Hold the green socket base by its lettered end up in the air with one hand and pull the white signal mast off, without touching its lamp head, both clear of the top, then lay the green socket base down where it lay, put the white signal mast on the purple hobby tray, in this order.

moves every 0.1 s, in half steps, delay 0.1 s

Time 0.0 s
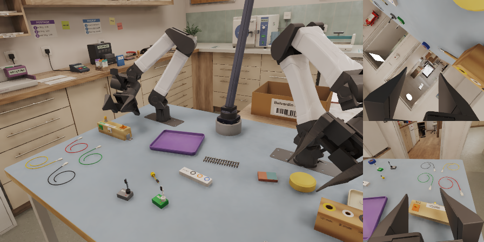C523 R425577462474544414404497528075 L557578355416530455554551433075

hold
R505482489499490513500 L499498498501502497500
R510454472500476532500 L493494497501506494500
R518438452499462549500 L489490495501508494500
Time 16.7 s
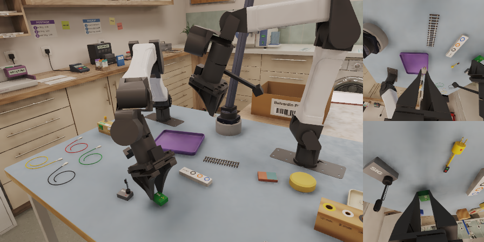C523 R476602370535587466571498570024 L516567419466591522450502413010

R503538501
hold
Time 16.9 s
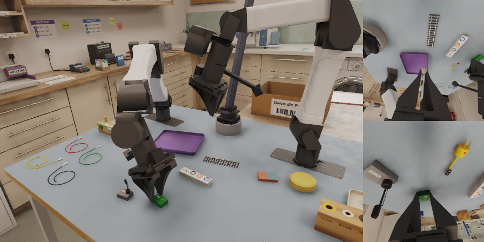C523 R476604370535588466571499571024 L516567419466591522450502413010

R503538505505496504524
hold
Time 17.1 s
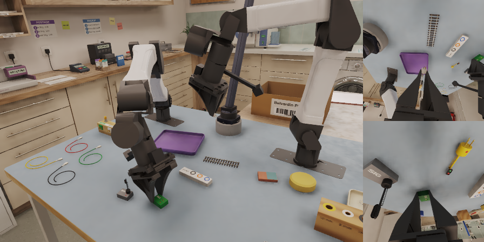C523 R476604370535587466571499571024 L516567419466591522450502413010

R503538508
hold
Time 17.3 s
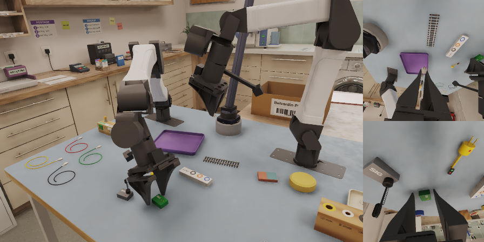C523 R476604369534587465571501571048 L516567419466591522450502413010

R503532512507498503500
R495490511504500502500
R485444513499502503500 L493496505
R479408522499508503500 L473502521497494499500
R470378535501512502500 L451512541497490499500
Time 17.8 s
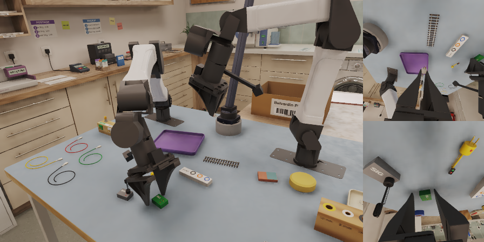C523 R476604369534587465571501571048 L516567419466591522450502413010

R462356550501518502500 L432526563496486498500
R449348564498524501500 L419538577496480498500
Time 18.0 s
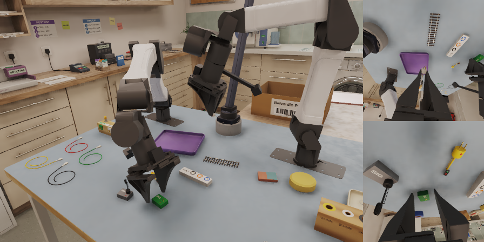C523 R475603371534588467571499570048 L515567420466592521451502413010

R432352578498530501500 L409552584495476496500
R421370590501536502500 L407562583495474493500
